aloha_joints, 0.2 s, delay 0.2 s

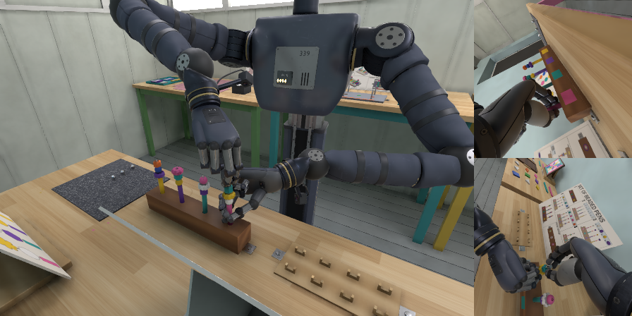R joints 113 30 -120 109 -103 32 -142, 525 -9 153, 6 4 -100, 63 78 7, 7, tips 15 35 125, 24 58 126, 7 55 126, -10 40 66, -22 39 59. L joints 38 37 -72 116 -15 -29 -16, 533 -4 65, 96 -11 -26, 12 99 0, 0, tips 14 -40 123, 24 -54 126, 5 -50 124, -10 -43 56, -22 -42 51. Torso joints 710. Base. Camera 885 204 407, -79 -41 -46, -45 89 -3
[0.669, 0.652, -1.262, 2.017, -0.262, -0.513, -0.280, 0.00, 0.014, -0.040, 0.123, 0.024, -0.054, 0.126, 0.005, -0.050, 0.124, -0.010, -0.043, 0.056, -0.022, -0.042, 0.051, 1.979, 0.520, -2.086, 1.903, -1.795, 0.557, -2.472, 0.07, 0.015, 0.035, 0.125, 0.024, 0.058, 0.126, 0.007, 0.055, 0.126, -0.010, 0.040, 0.066, -0.022, 0.039, 0.059, 0.710, 0.000, 0.000, 0.000]

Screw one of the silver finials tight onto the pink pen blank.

[0.660, 0.661, -1.267, 2.039, -0.266, -0.522, -0.283, 0.00, 0.018, -0.072, 0.106, 0.016, -0.025, 0.109, 0.006, -0.043, 0.119, -0.010, -0.043, 0.056, -0.021, -0.042, 0.051, 1.907, 0.443, -1.962, 1.991, -2.134, 1.029, -1.657, 0.00, 0.017, 0.048, 0.121, 0.023, 0.052, 0.124, 0.006, 0.049, 0.123, -0.010, 0.040, 0.063, -0.021, 0.039, 0.056, 0.710, 0.000, 0.000, 0.000]
